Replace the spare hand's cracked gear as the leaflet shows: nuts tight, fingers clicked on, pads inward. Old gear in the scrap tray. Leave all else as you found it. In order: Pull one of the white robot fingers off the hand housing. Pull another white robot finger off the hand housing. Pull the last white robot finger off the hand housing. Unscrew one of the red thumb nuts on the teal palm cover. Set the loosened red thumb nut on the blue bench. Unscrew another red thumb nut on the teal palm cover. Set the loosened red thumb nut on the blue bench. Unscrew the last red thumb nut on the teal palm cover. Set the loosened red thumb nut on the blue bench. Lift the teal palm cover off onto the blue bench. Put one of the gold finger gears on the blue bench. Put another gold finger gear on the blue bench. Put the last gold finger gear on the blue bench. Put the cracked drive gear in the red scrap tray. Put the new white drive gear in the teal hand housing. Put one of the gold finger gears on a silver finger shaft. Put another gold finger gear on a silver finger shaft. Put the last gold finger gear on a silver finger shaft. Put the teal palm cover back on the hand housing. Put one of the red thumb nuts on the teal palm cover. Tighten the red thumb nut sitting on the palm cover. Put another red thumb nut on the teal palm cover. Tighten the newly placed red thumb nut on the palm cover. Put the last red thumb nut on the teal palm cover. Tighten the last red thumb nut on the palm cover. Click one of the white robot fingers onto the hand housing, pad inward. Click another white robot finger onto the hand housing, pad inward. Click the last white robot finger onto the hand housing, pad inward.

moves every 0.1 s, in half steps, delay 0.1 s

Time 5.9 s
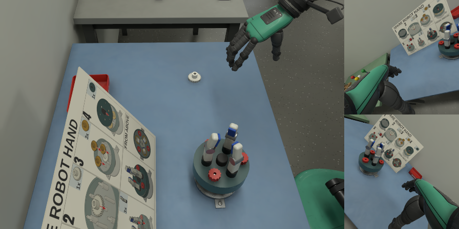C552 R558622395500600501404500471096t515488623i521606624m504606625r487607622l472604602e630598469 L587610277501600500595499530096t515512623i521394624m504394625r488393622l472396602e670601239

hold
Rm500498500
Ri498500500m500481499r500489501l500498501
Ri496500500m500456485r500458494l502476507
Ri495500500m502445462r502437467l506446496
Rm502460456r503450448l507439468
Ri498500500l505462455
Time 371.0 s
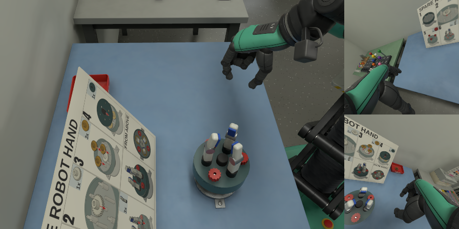C552 R540603361496600502412495547020t515522624i516571625m506543573r490541566l478539559e552550433 L589610271501600500575499567096t515512623i521394624m504394625r488393622l472396602e680601270

hold
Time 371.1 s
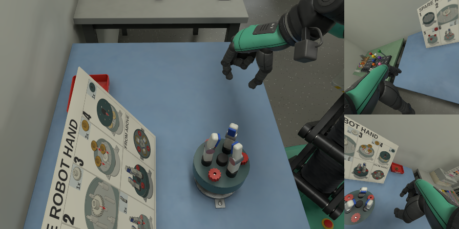C552 R540603361496600502412495547020t515522624i516571625m506543573r490541566l478539559e552550433 L589610271501600500575499567096t515512623i521394624m504394625r488393622l472396602e680601270

done
